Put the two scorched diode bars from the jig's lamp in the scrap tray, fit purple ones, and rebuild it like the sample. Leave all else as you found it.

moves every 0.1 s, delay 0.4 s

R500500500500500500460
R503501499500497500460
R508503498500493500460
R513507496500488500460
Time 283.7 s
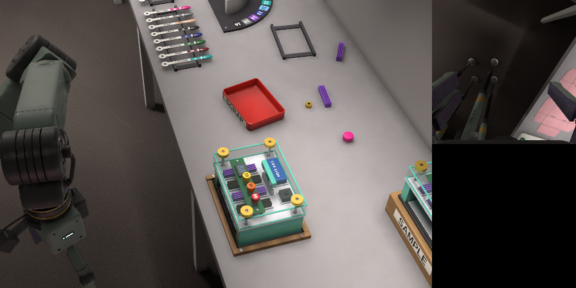C547 R441705382500600500562500422120e421677464

R517512494500483500460e509505495
R519517494500481500460e513510495
R519522494500481500460e508506497
R519525494500480499460e509508497
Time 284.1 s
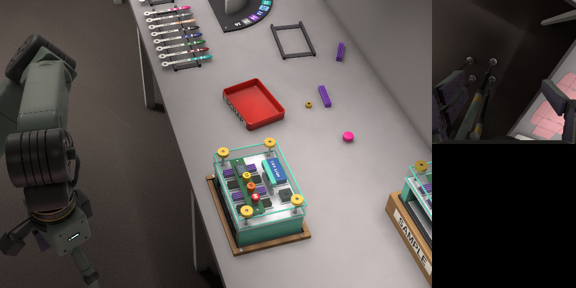C547 R443706381500600500568500426101e421676463

R519528494500480499461e514515497
R520530494500481500500e513514497
R520529494500481500500
R520527494500480499500e510511496
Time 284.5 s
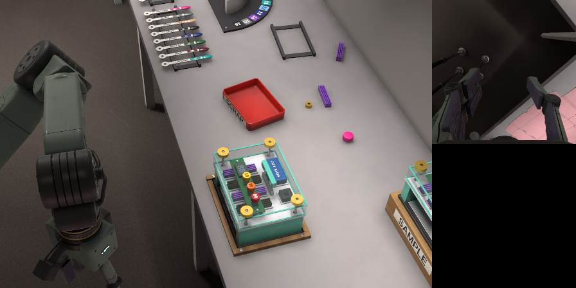C547 R451714379499600500585501448064e425678461

R519525494500481499500e514518495
R520523494499481499500e512514494
R520518493499481499500e508505493
R517512494500483500500
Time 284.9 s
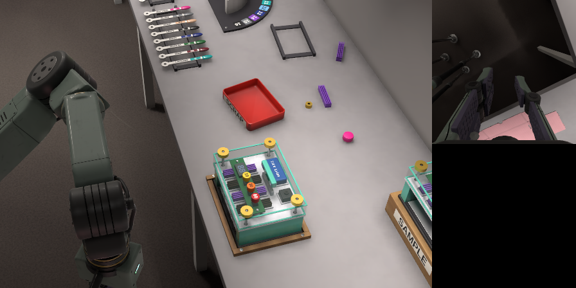C547 R459726376499600501597501475030e430683459

R513508496500486500500
R509504498500491499500
R504501499500496499500
hold
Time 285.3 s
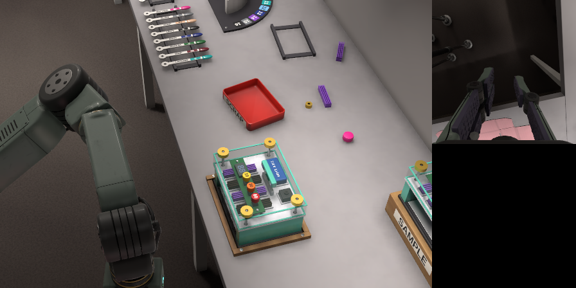C547 R468735373500600500600500503030e435688457

hold
hold
B502502499
B506506497
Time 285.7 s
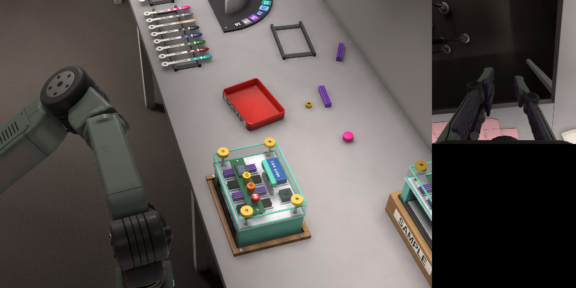C547 R471737372500600500599500515030e436687455

B511510495
B515514493
B519518491
B523521489
B526524488
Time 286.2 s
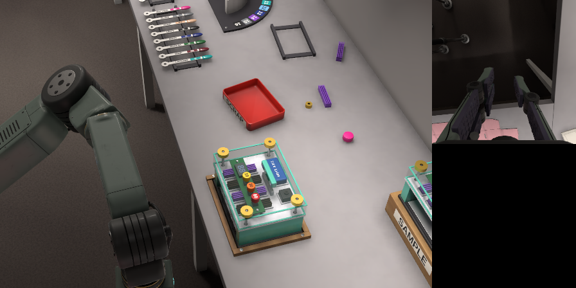C547 R471737373500600500599500514030e436687456

B530528486
B533531484
B535533483
B539536482
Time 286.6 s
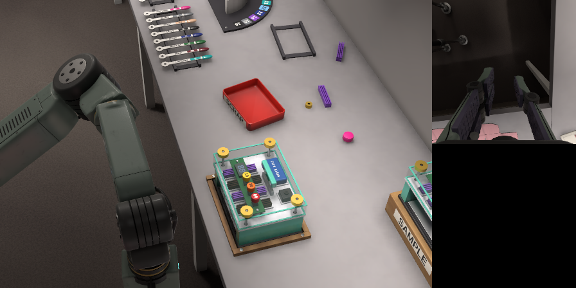C547 R473737381500600500599500511030e440687463

B541537481
B543539480
B545542478
B546543478
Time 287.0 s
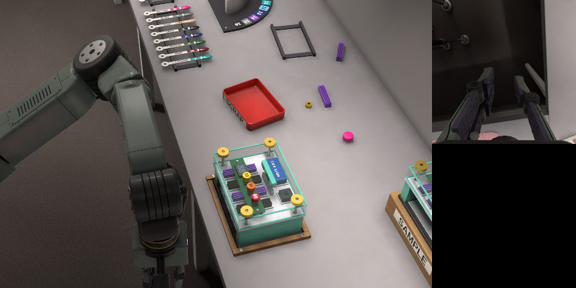C547 R476737393500600500600500506030e447687477

B547543478
B548544477
B548544477
B548544477
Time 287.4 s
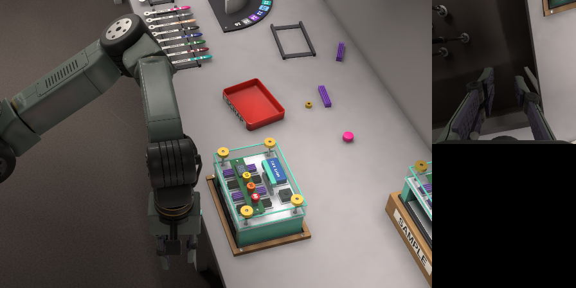C547 R482737409500600500600500500030e457687493

B548543478
B546541479
B544540479
B544540479
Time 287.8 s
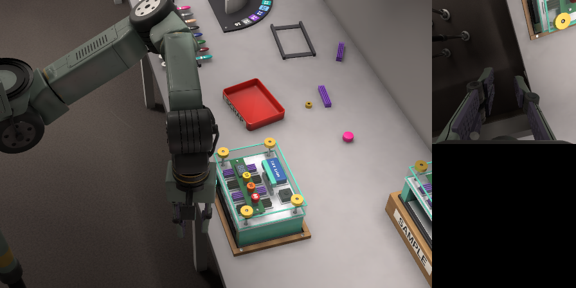C547 R488737426500600500600500493030e470687511

B542539480
B540537481
B537534482
B534531484
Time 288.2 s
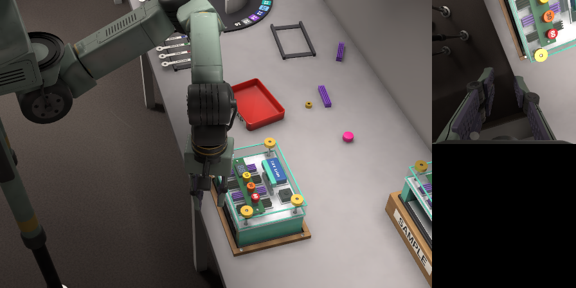C547 R496737441500600500599500487030e483687528

B530528486
B526525488
B523522489
B519518490
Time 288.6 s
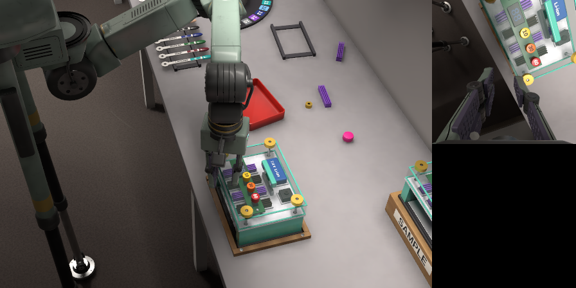C547 R503737454500600500598500481030e496687542

B516514492
B511510495
B507507497
hold
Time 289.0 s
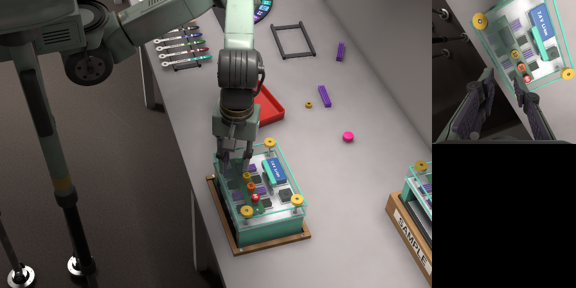C547 R509737462500600500597500478030e505687551

hold
hold
hold
hold
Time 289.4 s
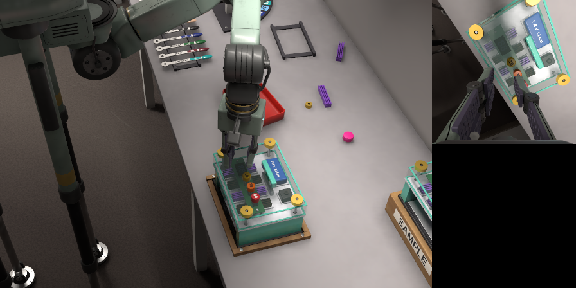C547 R511737465500600500597500476030e509687555

hold
hold
hold
R505508503
R510516506500501500500
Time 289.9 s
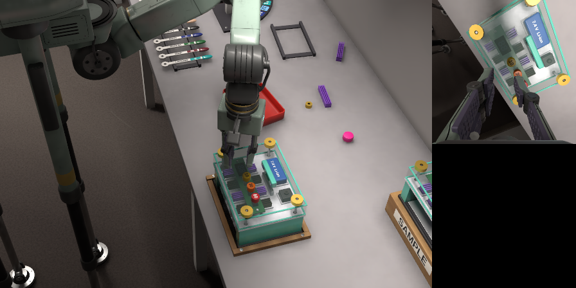C547 R511737465500600500597500476030e509687555

R512525507
R509530505
R505528503
R501522501500501500500
R500515500
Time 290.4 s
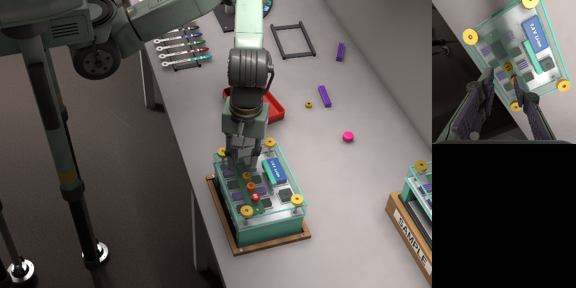C547 R513742467500600500597500475030e510689556

R500509500
hold
R500503500500500500490
R500503500500500500490
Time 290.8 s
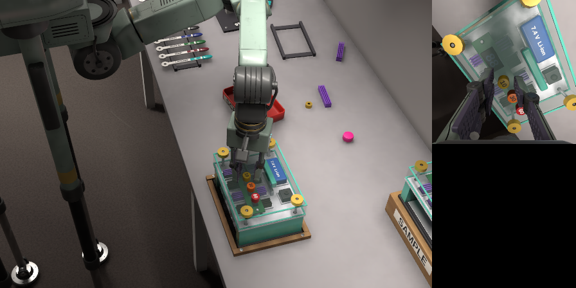C547 R515753468500600500597500475030e511695558

R500503500500500500490
R500503500500500500490
R500503500500500500490
hold
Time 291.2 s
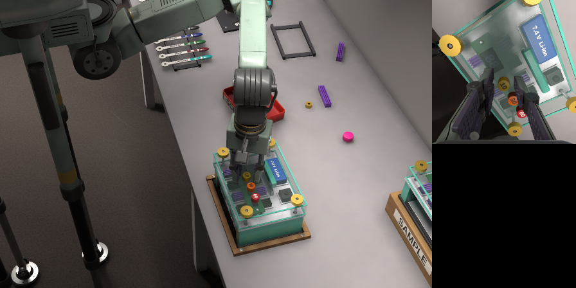C547 R515753468500600500597500475030e512696558

hold
hold
hold
hold
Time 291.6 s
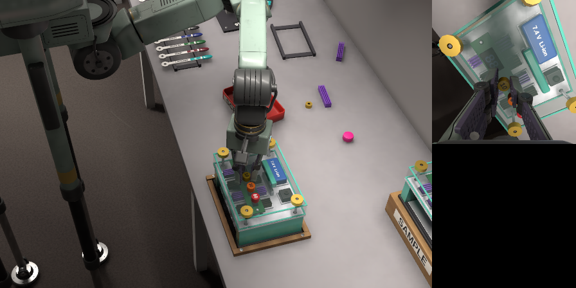C547 R515754468500600500597500475016e512696558

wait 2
R500502500497500501500
R500502501494500501500
R500502501493500502500
R500502501494500502500
R500501500499500501500
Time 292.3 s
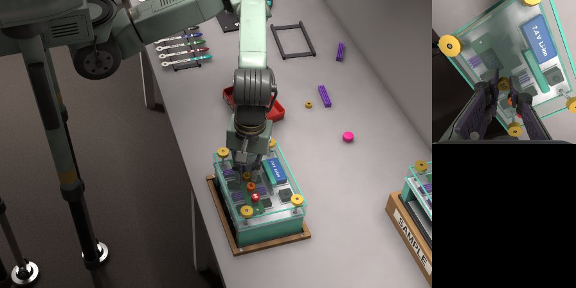C547 R515754468500600500597500475016e512696558

R500499500504500499500
R500497499506500498500
R500495499506499498500
R500496499
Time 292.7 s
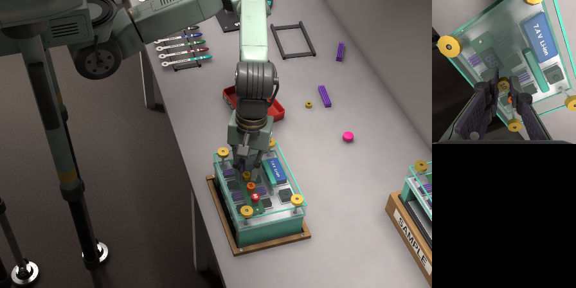C547 R515753468498600492597500474016e511699563

R500498500502500500500
hold
hold
R500494500
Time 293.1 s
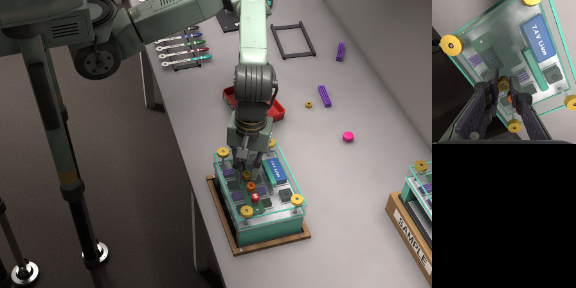C547 R515752468500600499597500475016e511695559

R500486501
R503481504
R507481508
R515488519
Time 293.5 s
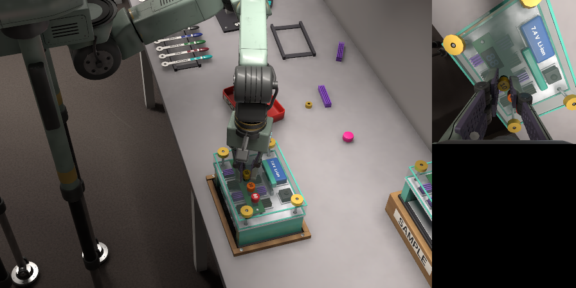C547 R515752468500600500597500475016e511695558

R523495530
R530499537
R532501541
R533501542
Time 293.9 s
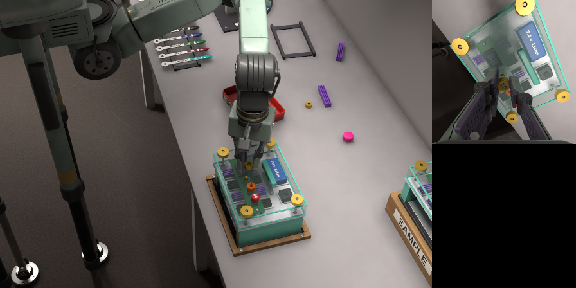C547 R516745470500600500597500475016e510692559

R533500542
R533502542
R533505542
R531513540
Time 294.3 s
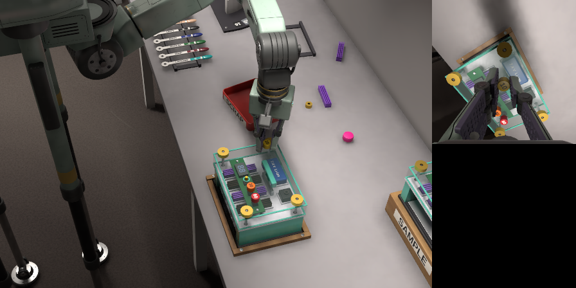C547 R528743485499600500597501475016e507694572

R528522537
R527531534500500499500
R525535531
R523536530
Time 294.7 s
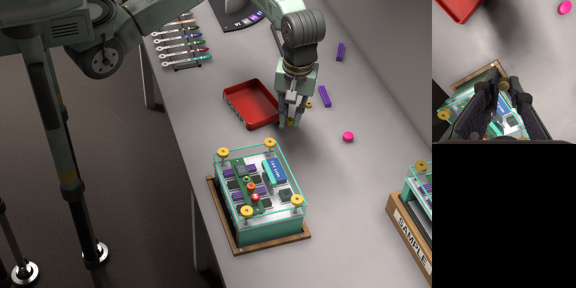C547 R542744503499600500597501475016e503698583

R523536529
R521536527
R517534522
R511529514
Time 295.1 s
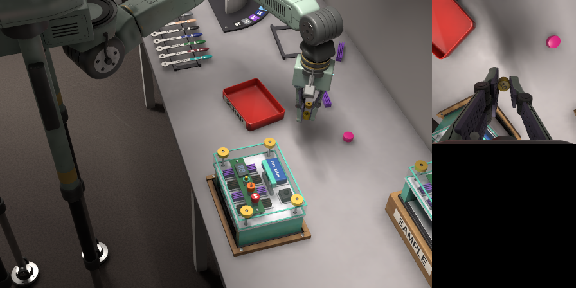C547 R554756518499600500597500475016e501705590

R504523505
R501515501
R500509500500500500514
R500504500
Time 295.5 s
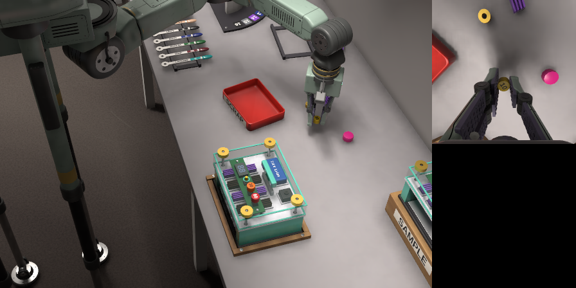C547 R563772529499600500597500475016e500714594

hold
hold
hold
hold
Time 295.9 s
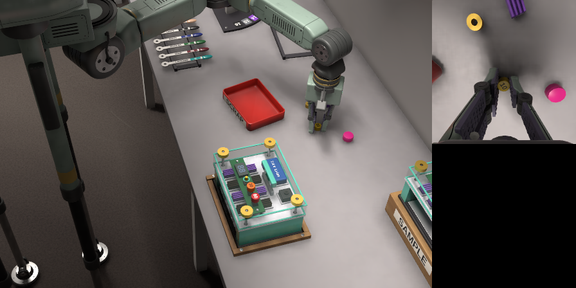C547 R564779531500600500597500475016e500717594

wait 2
R500494500
R500485499
R498470497
R495459494
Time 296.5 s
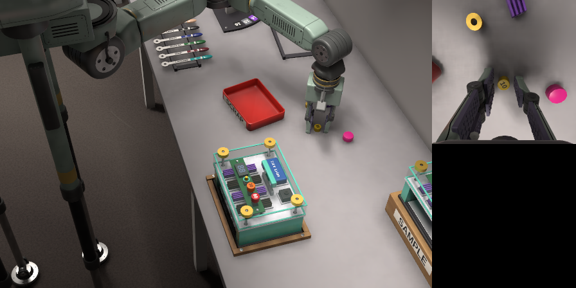C547 R564779531500600500597500475030e500718594

R490455486
R486456478
R482460472
R479463468
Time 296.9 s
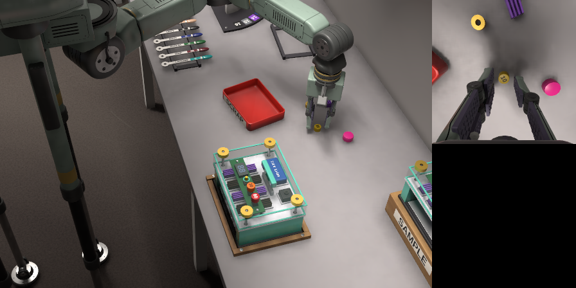C547 R564773530500600500597500475030e500714594

R476469464
R473476460
R472487458
R470495456
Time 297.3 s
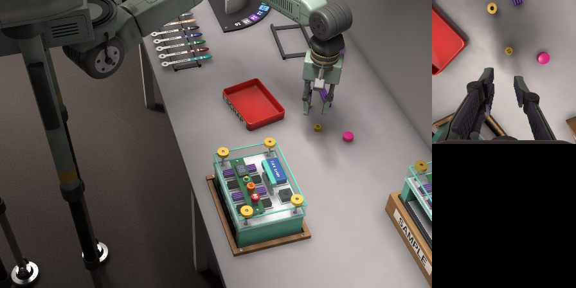C547 R558754522500600500597500475030e500704590

R470499455
R470500455
R470500456
R470500456e511497470
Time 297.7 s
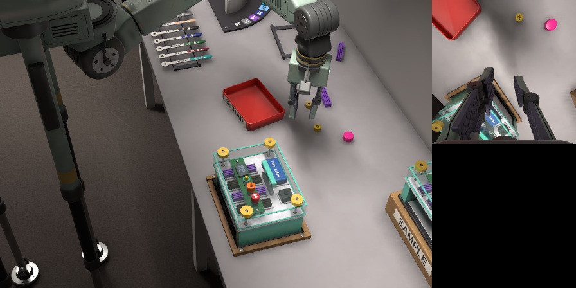C547 R547744505500600500597500475030e503697582

R470500455e511498466
R470501455
R473501459
R478502466
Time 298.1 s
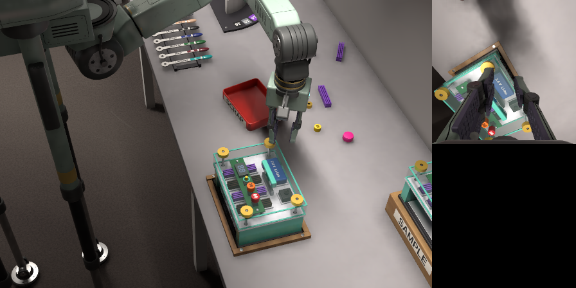C547 R534743486500600500597500475030e507694571

R485510477
R492518489
R497521496
R499518499
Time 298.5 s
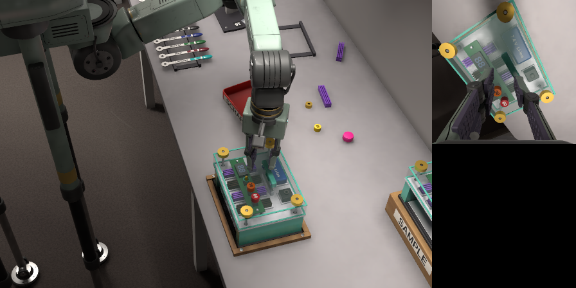C547 R521743467500600500597500475030e511692556

R500513500
R500508501
R500504500
hold
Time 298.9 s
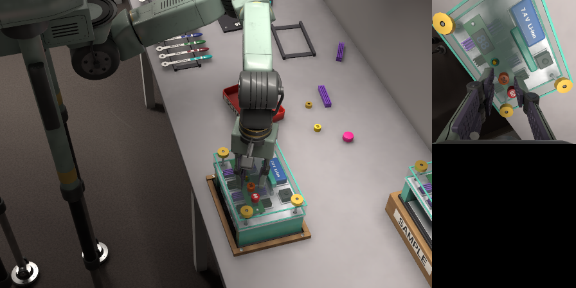C547 R517749461500600500597500475030e513694551

R500501500500500500490
R500501500500500500490
R500502500500500500490
R501501500500500500484
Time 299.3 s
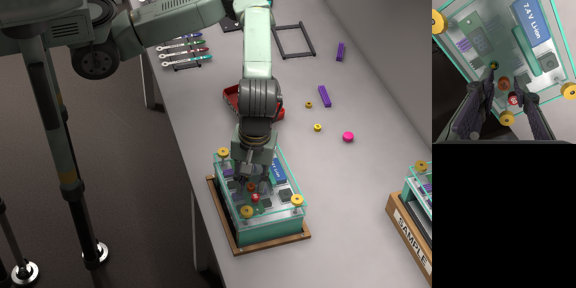C547 R517753461500600500597500475030e513696551

hold
R500501500
hold
hold
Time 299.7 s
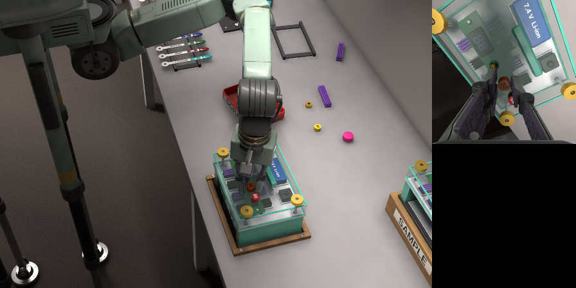C547 R517753461500600500597500475019e513696551

R500501500500500500490
hold
hold
hold
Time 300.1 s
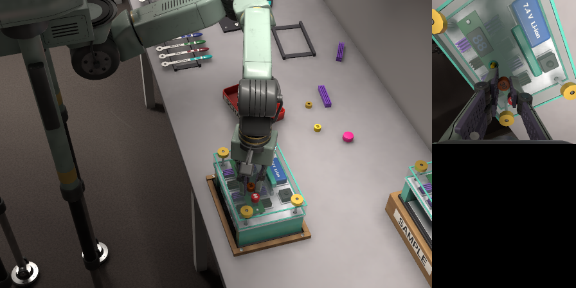C547 R517754461500600500597500475016e513696551

R500501500497500501500
R500502501494500502500
R500502501493500502500
R500503501494500501500
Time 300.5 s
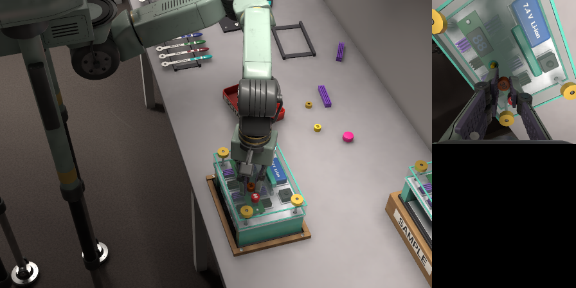C547 R517754461500600500597500475016e513696551

R500501500499500500500
R500499500504500499500
R500497499507500499500
R500495499506500498500
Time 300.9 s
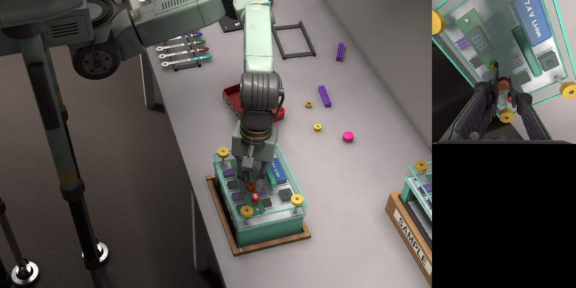C547 R517753461498600492597500475015e513698555

R500496500504500499500
R500498500
hold
hold
